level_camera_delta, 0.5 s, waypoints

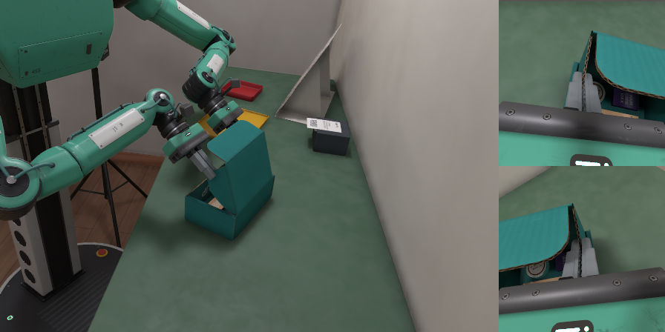R -30 560 820, 71 58 -41, -51 2 -86, 2. L 61 566 998, 74 57 -35, -41 -3 -91, 2. Base. Camera 731, 6 54 84, 99 -11 0

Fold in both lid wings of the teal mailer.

R470551511478499461498 L472546519480503458516 B500500500
